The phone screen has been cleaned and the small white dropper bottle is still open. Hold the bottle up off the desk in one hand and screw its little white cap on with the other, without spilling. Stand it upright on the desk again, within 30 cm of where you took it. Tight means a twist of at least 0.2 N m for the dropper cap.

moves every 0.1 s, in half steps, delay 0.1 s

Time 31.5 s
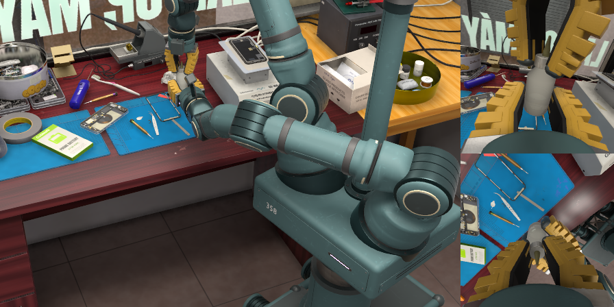C538 R474770686500600500598500478013e511661639 L474783685462500593593500538028e518735575

R500502500500576500500
R500502500500596500500
R500502500500606500500
R500504500500610500500
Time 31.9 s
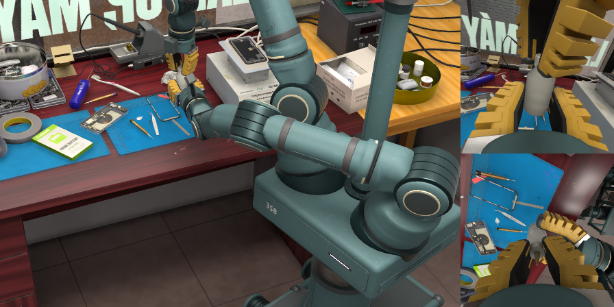C538 R474770686500600500572500430013e511661639 L474783685462500593593500538028e518735575

R500504498500612500500
R500502500500610498500
R502502500500610498500
R502502500500612500500
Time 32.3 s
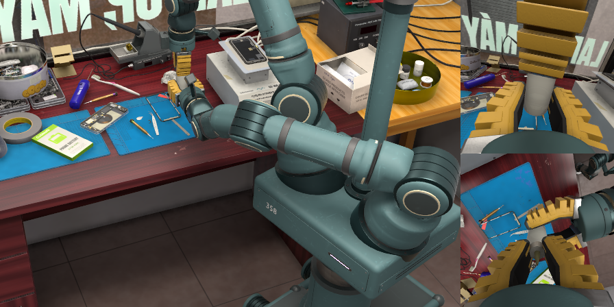C538 R474770686500600500502500400013e511661639 L474783685462500593593500538028e518735575

R502504500500608500500
R500502498500608500500
R500502500500612500500
R500502500500612500500
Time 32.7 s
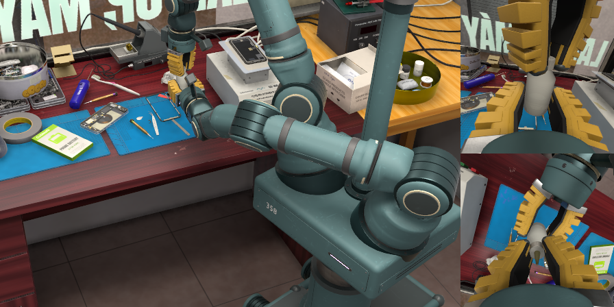C538 R474770686500600500433500426013e510661638 L474783685462500593593500538028e518735575

R502504500500612500500
R500504500500608500500
R500502498500610500500
R500502500500610500500
